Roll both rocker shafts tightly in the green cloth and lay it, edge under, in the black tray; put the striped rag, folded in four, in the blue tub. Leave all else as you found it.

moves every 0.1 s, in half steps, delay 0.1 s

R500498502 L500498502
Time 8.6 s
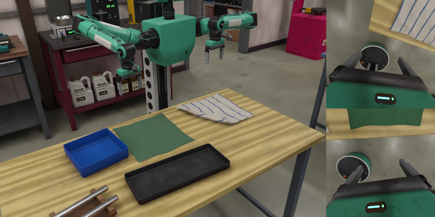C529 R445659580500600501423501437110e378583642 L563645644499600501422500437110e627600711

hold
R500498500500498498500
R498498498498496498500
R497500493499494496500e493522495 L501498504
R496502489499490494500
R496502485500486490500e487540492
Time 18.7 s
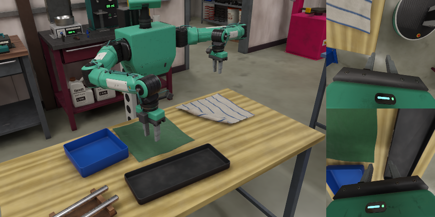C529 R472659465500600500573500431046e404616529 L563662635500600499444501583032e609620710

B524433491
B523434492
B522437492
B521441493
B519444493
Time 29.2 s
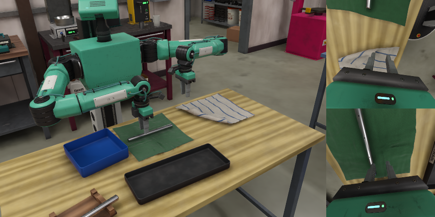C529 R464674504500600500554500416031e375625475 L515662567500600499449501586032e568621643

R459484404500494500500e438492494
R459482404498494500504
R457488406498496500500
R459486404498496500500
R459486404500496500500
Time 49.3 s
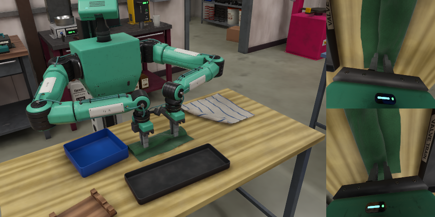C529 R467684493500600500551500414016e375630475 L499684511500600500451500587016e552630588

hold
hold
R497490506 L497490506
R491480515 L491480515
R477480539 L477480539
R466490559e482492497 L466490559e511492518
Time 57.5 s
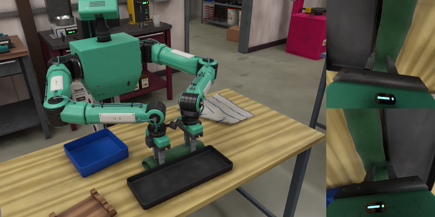C529 R483682466500600500551500414044e389627478 L514682484500600500451500587043e542627574

R484488524 L488492524e510496512
R487498520500500500500 L488500522500500500503
R493512515 L491514515
R497526508 L495528507
R497534504 L497534504
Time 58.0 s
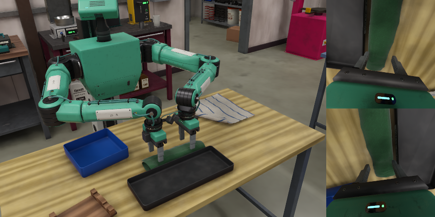C529 R480682471500600500551499414067e386628477 L511683489500600500450500587068e545628577

R498532502 L498530502500500500496
R498520502500500500497 L500518502
R498510502 L499508504
L499504504
hold
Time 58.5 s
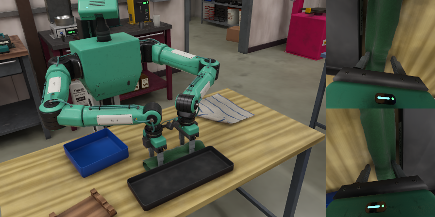C529 R480688471501600499551499414064e386631477 L511688489500600499450501587064e545631577

R500502502500500500476 L500504502502500500475
hold
hold
hold
hold
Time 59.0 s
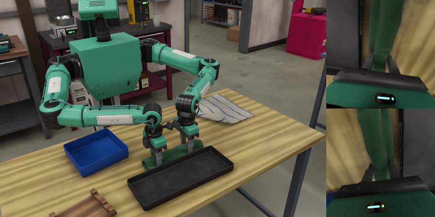C529 R480688471501600499551499414042e386631477 L511688489500600499450501587041e545631577

hold
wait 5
R496486512 L496490513
R494474525 L493478527
R487472544e492488497 L487474544
R476478559500500500500e483490495 L476478559
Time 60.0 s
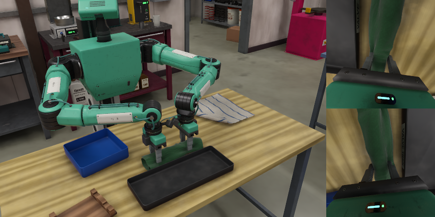C529 R479685476500600500551499414042e384630477 L510685494500600500450500587041e547630580

R469484568e479494494 L469486568
R466490569 L466492569e523500534
R466496569 L466496569e521496532
R467498567 L467498567
R472504556 L472504556
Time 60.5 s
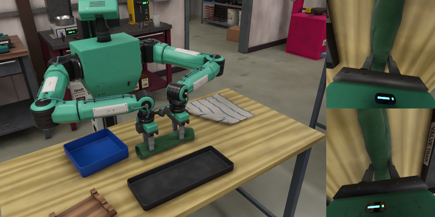C529 R470684494500600499551499414042e378630475 L501684512500600500450500587041e554630590

R481508541 L479508541
R485516528 L485516528
R491518517 L489518516
R494512509 L492512509
hold
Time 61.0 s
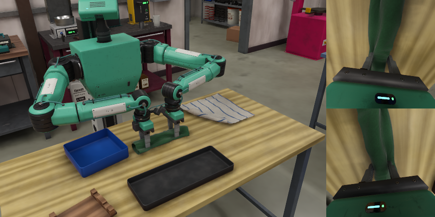C529 R466688501500600499551499414042e376632475 L498688519500600500450500587041e555632593

L498502502
hold
R500500502500500500509 L498504502500502500509
hold
R498496502500500500506 L498500502502500500511
R498486500 L498488500
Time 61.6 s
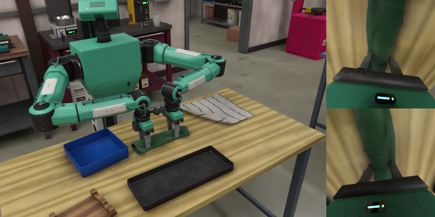C529 R466688501500600499551499414054e376632475 L498688519500600500451500587054e555632593

R498476500500500500495 L498476500500500500495
R497464504 L499464504
R494458509500500500476 L496458510500500500490
R489474516 L491474517500500500490
R486498522502500500490 L490496523500500500477
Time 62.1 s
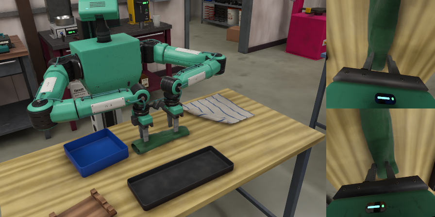C529 R465680503501600499551499414025e376629475 L497680521500600500451500587039e556629593

R489514518 L492510521
R494518511500498502497 L496514512
R503518496 L503516496
R511516482500500500500e504502501 L511516482
R520510465 L520510465
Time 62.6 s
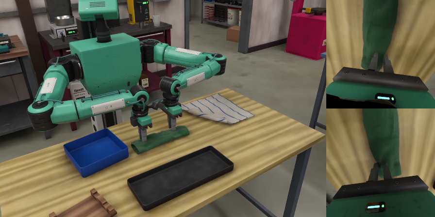C529 R465684503500600500552500414015e376630475 L497684521500600500451500587016e556631594

R526508452 L526504452
R532510442 L531504444e486498475
R532510440 L531504444e486496475
R529510450 L529506450e486498475
R523508459 L523506459500500500497
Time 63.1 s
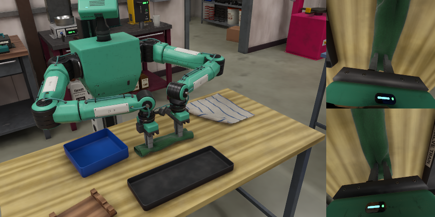C529 R473684490500600500552501414015e381630476 L505684508500600500451500587016e553629588

R512506474 L514506474500500500492
hold
L500504500498500498509
R498510500
hold
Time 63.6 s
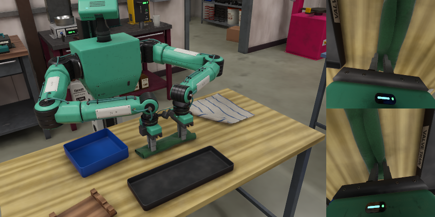C529 R475684487500600500552500414015e382630476 L507684504500600500451500587016e552629586

hold
hold
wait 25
R496494501 L497492506
R492484509 L492480513
R480484533 L480480535
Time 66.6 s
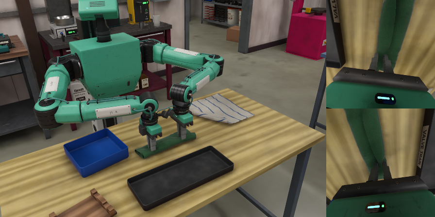C529 R475683487500600500552501414015e382629476 L506683505500600500451500587016e552629587

R467488555 L466490557
R469500552 L469502554
R481510529 L483510532
R497516504 L497516506
R509516485e508500501 L509516485
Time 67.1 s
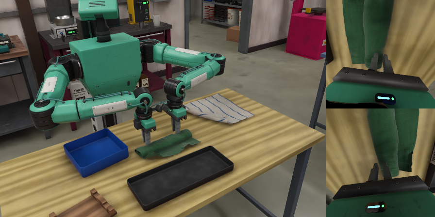C529 R469684496500600500551500414015e378630475 L501683515501600500451501587016e555630591

R519508469 L517510468
R525506458 L523504457e486496475
R528506452 L526504452
R526504452 L526504452
R524506455 L524504455
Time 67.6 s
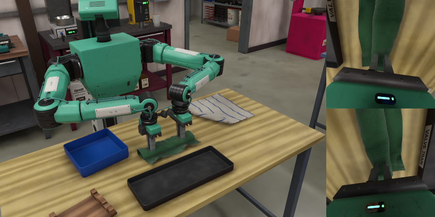C529 R476684485500600500551500414015e383629476 L507684504500600500451500587016e551629586

R520506463 L520504463
R511504480 L511502480
hold
R498504500
hold
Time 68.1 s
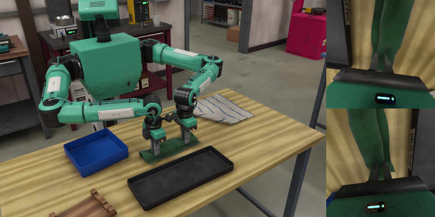C529 R479684480500600500551500414015e385629477 L510685499500600500451500587016e550630583

R495502503 L497500504
R487504516 L489500516
R478504533 L480500533
R470504548 L474500546
R467506551e478502496 L471504552e515504523
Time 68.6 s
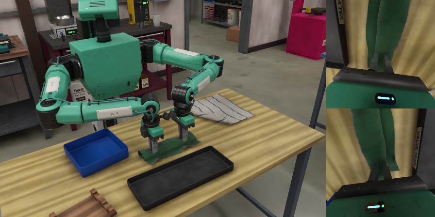C529 R475684486500600500551500414015e382630476 L507684505501600499451501587016e552630587

R467506551 L471506554e514504525
R469504554 L469504552e513504522
R471506550 L472504548e510502516
R475506542 L477504541
R484506524 L486504526
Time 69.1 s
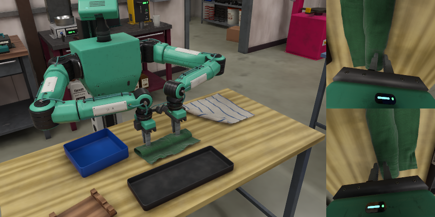C529 R468684499500600499551499414015e377630475 L499684517501600499451501587016e555630592

R495502507
hold
hold
R501486496 L502494498
R506474489 L508482491
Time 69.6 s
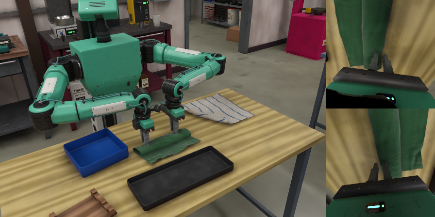C529 R467684499500600500551500414015e377630475 L499684518500600500451500587016e555629593

R520480467 L518482466
R530494450 L527490450
R525510458 L523506459
R511518482 L509516483
R492514511 L492516513
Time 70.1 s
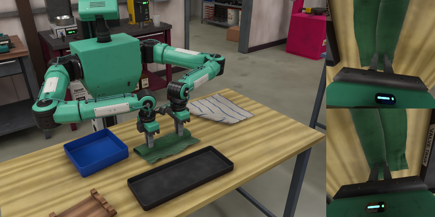C529 R473684490499600500552501414015e380630476 L504684509500600500451500587016e553629589

R480508533e486500498 L480508533
R472508546 L474504546
R469508552 L471506552
R469508554 L471506554
R469504554 L471506554
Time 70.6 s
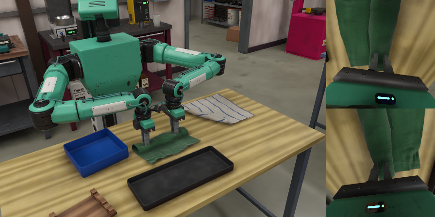C529 R466684501500600499551499414015e376630475 L498684520501600499451501587016e556631594

R470502550 L471502550
R473504542 L477500543e508496513
R483506528 L486502526
hold
hold
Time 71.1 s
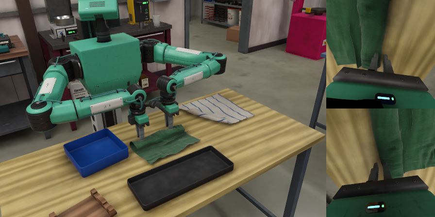C529 R461685510500600500551500414015e375631475 L493684529501600499451501587016e557630596

hold
hold
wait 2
R500484498 L500488498
R506474491 L506478489
R517478468500496500500 L518480466500496500500
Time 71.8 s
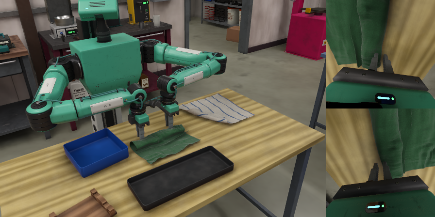C529 R462682509500600500551500414015e375630475 L494682528500600500451500587016e557629596

R529494450500494500500 L529492450500494500500
R528504452500496500500e514498502 L526504456500494500500
R519510469500496500500e512498502 L514512474
R504512490 L498514500
R492514511 L487514520
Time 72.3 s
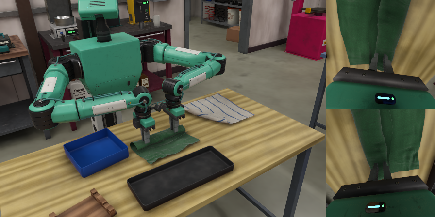C529 R468684499499600501555501417015e377629475 L498684519500600500447500585016e555630593

R481510527 L480508535
R473504542 L474502546
R470506546 L471504552
R472504546 L470504550
R474502544500500500500 L472500544
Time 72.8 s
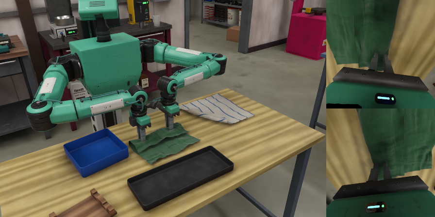C529 R461685509500600500555500416015e374631475 L492685530500600499447501585016e557631597

R478502537 L477502539
R486504522 L488504522
hold
hold
R498504502
R498502502 L500500502
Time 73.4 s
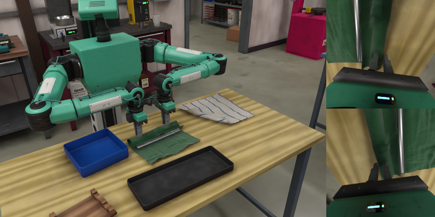C529 R459684514500600500555499416015e374631475 L489684535500600499447501585016e558631598

R501490496502498500500 L503490496502498500500
R506480489502496500497 L508480487502496500496
R511488484500496500500 L511486480500494500500
R513506484500496500500 L513502480e500496498
R500514500 L502514500500498500500
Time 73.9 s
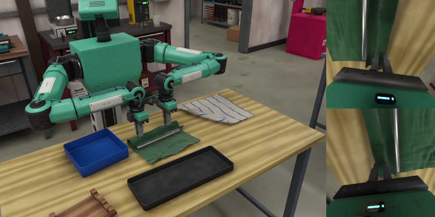C529 R461683510500600500557500418012e374631475 L491683531500600500445500583012e557630597

R486514522e496500499 L486514522500498500500
R473506540e492498499 L473506540
R467506551e492506499 L467504551
R470504548e494508499 L470504550
R475500539e496504499 L475500542
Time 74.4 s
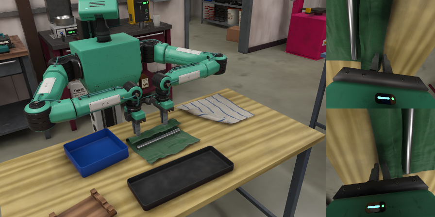C529 R455685520500600500558500418012e373631475 L486685541500600500444500583012e558632599

R484498524e502504502 L484498526
hold
hold
hold
hold
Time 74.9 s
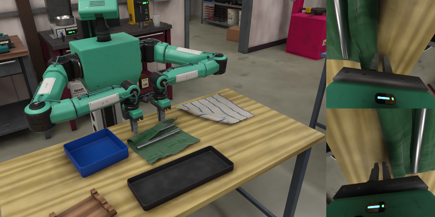C529 R453685523500600500558500418012e373631475 L484685544500600500444500583012e558631599

hold
R498498502
R498494502 L498496502
R498478502 L498490502
R503464496 L497482504
R519472473 L497476504
R532486451 L497472504
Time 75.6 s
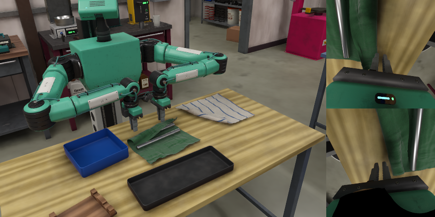C529 R454680522500600500558500418012e373629474 L483682545500600500444500583012e558630599

R538494441 L497472504
R535500445498498500500 L497474504
R520512467 L500476500
R506522491 L503478492500500500503
R497524506 L511488480
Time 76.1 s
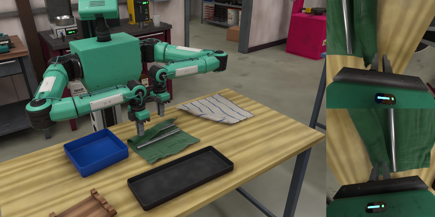C529 R462681509500600500558500419012e375630475 L484676544500600500444500583013e559626599

R492520513 L517496470500498500494
R485512520 L520500465
R479504527 L522500463
R477504531 L522500463
R479500529e496496499 L520500463
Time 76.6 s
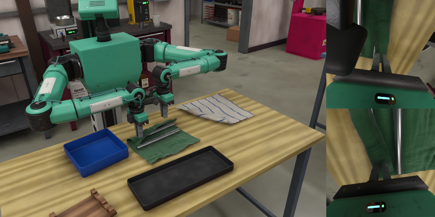C529 R459684514500600499558499419012e374631475 L489675536500600500443500582008e558627597

R487484520 L520500463498498500500
R492468509 L522498463498498500503
R501460496 L522498463500498500503
R509466485502500500497 L520498463500498500489e494494487
R523478457 L520498463
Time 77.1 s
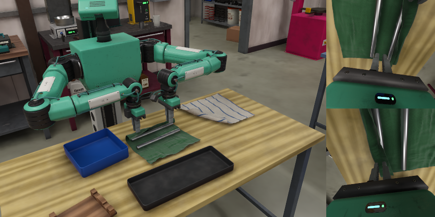C529 R457678516500600500558500419011e373627474 L495675525500600500442499582011e556626594

R537488433 L520498463
R546494420 L520500465
R545496424498500500493e524494504 L517500470
R537494437e520490501 L511498480
R526496456 L508498487
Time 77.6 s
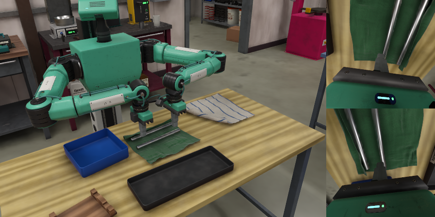C529 R468675497499600501558501419000e378625475 L500675515500600500442500581000e555626591

R512498478 L503500494500498500500
hold
L497498504
hold
R500504502 L500504502
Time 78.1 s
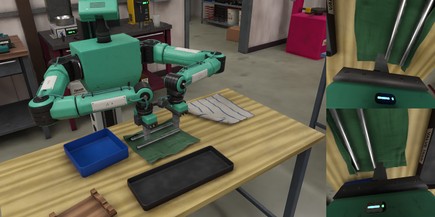C529 R470675493500600500558500419000e379625475 L501676514500600500441500581000e554626591

R498524502 L497524504
R497544504 L495542505
R495552507 L495552505
R494548509 L495548507
R492532513 L492530513
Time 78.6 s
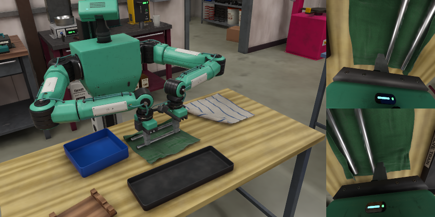C529 R470685494500600500558500419000e378631475 L500685515500600500441500581000e554632591

R489514516 L487514518
R487504520 L487504520
R485500520 L487502520
R485498518 L485500520
R485498520 L485498520
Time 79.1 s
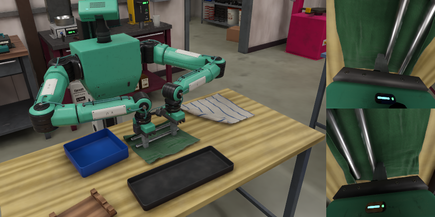C529 R467688498500600500558500419000e376633475 L497688519500600500441500581000e555634593

R485498520 L485498520
R487498520 L487498520
R487498520e496496499 L487498520
R487498518 L487498516
R492498513 L490498511
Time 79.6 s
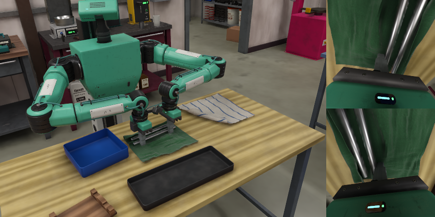C529 R463688503500600500558500419000e374632475 L494688524500600500441500581000e556634594

hold
hold
hold
hold
R498496500 L500496502
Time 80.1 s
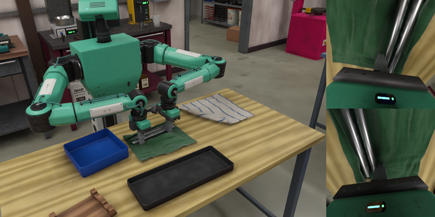C529 R463688504500600500558500419000e374632475 L493688525500600500441500581000e556634594

R494480497 L506480503
R489462494500500500510 L511462508500500500510e505478507
R474458500500500500509 L512458526500500500508e515474523
R456464511500500500521 L511464546500500500509
R439474524 L509474566
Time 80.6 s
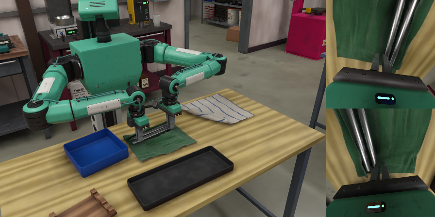C529 R459682503500600500558500419009e369629474 L495682529500600500441500581007e559630599

R432484531500500500507 L506484576500500498509
R444500529e456496499 L503498569
R462512520 L501508553500500500500
R480526509 L501522529
R493534503 L500532510
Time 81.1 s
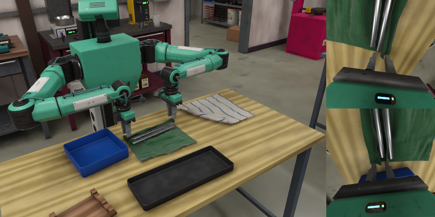C529 R445681510500600500558500419026e358629474 L497680545500600500441500581025e563630611

R500536500 L500534502
R500530500 L500530500
R500516502 L500518502
R498504502500500500490 L498504502500500500486
R500500500500500500490 L500498500
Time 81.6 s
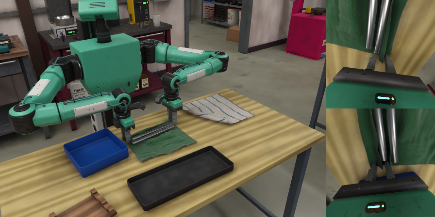C529 R445688510500600500558500419024e358633474 L497688546500600500441500581023e563633612

R500498500500500500485 L500498498500500500487
R500498500
R500498500 L500498500
hold
hold
